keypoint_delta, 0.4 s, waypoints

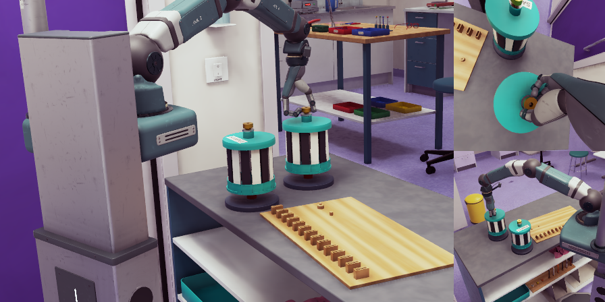R 218 409 1966, 60 80 -7, -79 60 9, 16, tips 15 40 123, 25 71 95, 4 71 101. Base. Camera 628, -2 25 97, 100 6 0

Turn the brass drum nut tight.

R534502545407509381447491403t504514495i499498500m501498500 B500500500
